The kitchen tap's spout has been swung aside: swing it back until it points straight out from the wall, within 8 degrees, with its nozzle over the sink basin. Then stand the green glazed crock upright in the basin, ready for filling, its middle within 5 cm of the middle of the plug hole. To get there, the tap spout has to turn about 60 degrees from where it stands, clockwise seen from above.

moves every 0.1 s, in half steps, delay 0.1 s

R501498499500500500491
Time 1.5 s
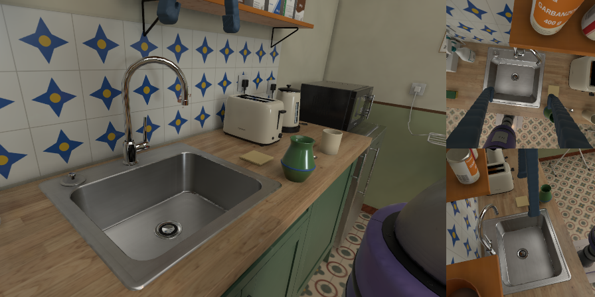C521 R486488423500600500565500576190e551368338

R503506511501498501500
R504520530504494504469
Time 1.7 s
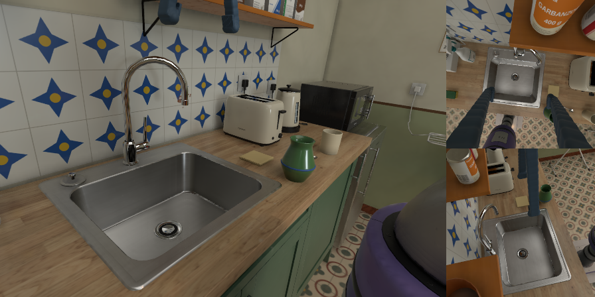C521 R486488423500600500565500576181e551368338

R505536554507488510500
R507548571511480514460
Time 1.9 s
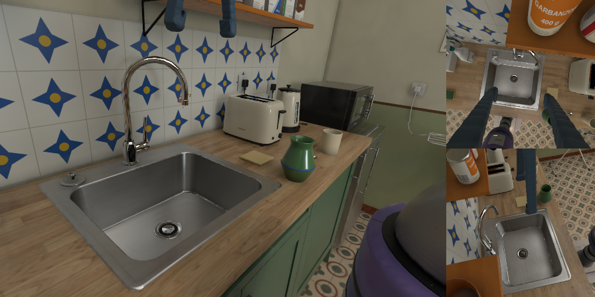C521 R486491427498600501562500578154e551368339

R509552581515476519500
R507550576515474521463
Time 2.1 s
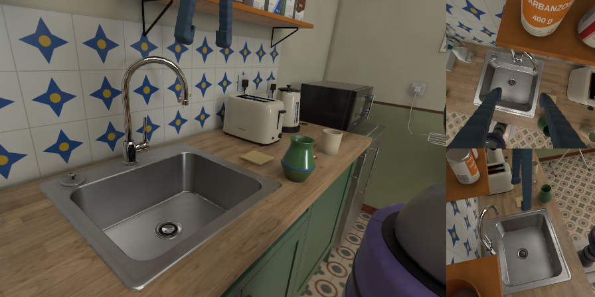C521 R487497436492600504556501583126e552369342

R507548571515474521500
R507548571515474524473
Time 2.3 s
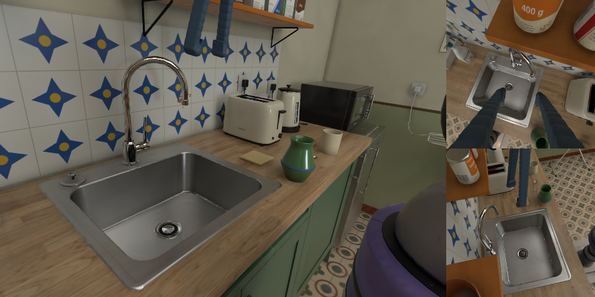C521 R487503444483598507547502588101e554369344

R503548569515474524500
R499550568514474523495
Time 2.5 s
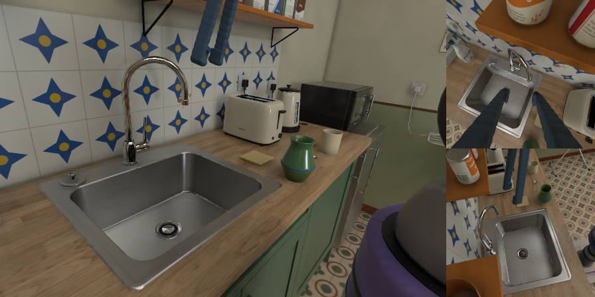C521 R487509452473596509538502593082e556370348

R486560563511474523500
R471570559510474524500
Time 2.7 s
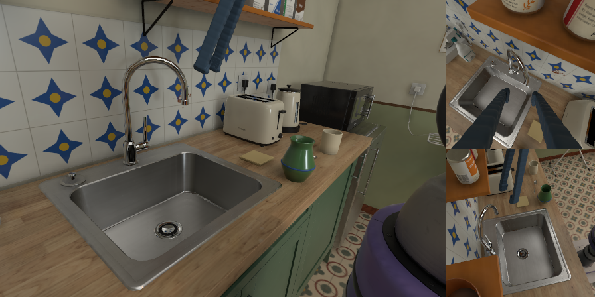C521 R487514459465593509528501596080e557372354

R454576547508480520500
R442576532507486516486
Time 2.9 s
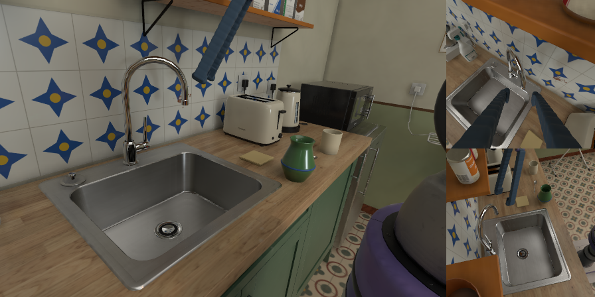C521 R483523465456590507518501598080e557376364

R437568519504492510500
R446556510504498504461
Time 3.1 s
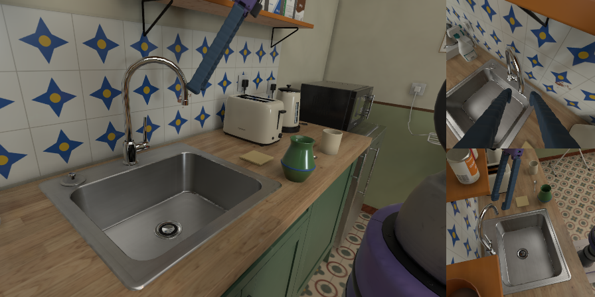C521 R476531468452587506514501599066e555380373

R459540504
R470522498
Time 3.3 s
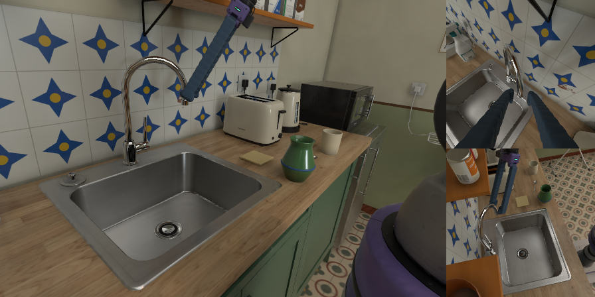C521 R471537469451587506513501599037e552384378

R484512498501500501500
R494504500
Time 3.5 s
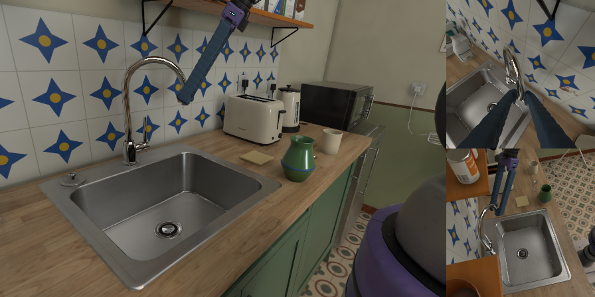C521 R468540469451587506513500599027e550385379

hold
hold
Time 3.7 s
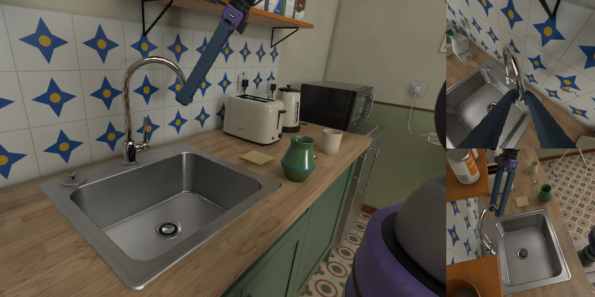C521 R467540469451587506513500599027e549385380

hold
hold
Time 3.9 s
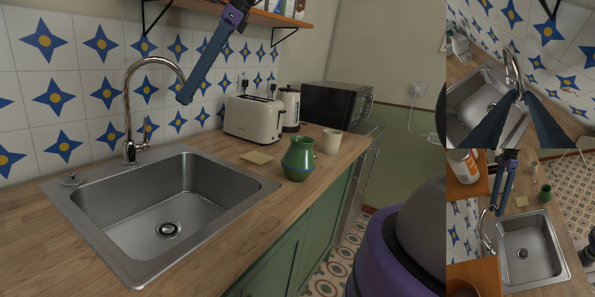C521 R468540469451587506513500599027e549385379

hold
R501494499
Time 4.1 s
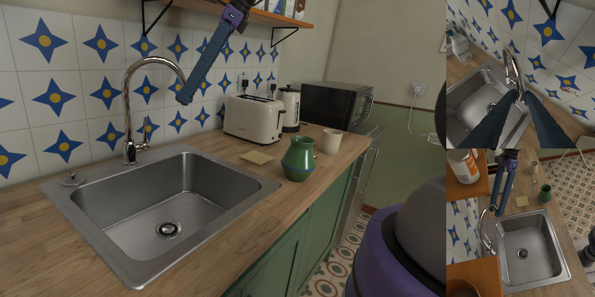C521 R468540469451587506513500599027e549385379

hold
hold
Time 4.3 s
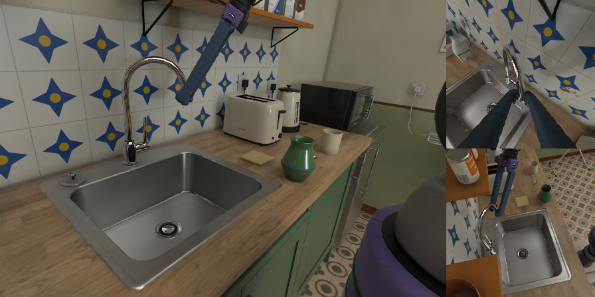C521 R468540469451587507513500599027e549385379

R503496500
hold
